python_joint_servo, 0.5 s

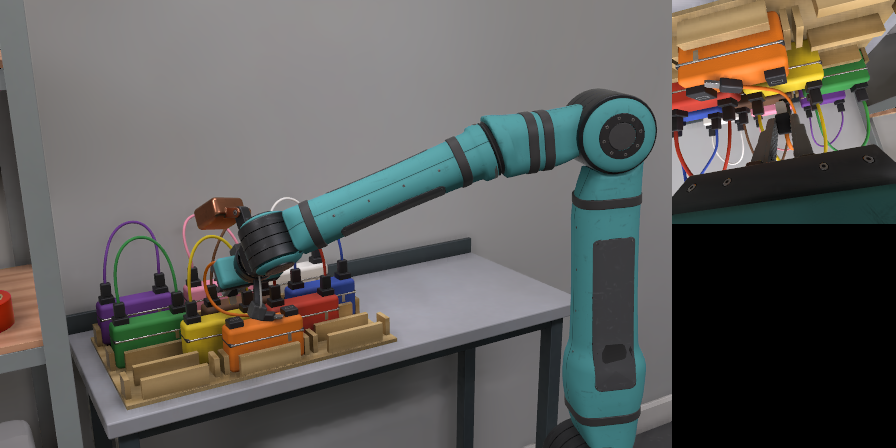R joints -47 -3 115 -61 58 94, 599 343 168, 78 -24 -58, 29 96 -1, 19. Base. Camera -441 1144 645, 67 -69 -27, -72 -69 -3
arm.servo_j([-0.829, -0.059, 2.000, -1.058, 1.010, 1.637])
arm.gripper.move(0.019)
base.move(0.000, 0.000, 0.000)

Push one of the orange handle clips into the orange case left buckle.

arm.servo_j([-0.876, -0.040, 2.069, -1.246, 1.053, 1.857])
arm.gripper.move(0.000)
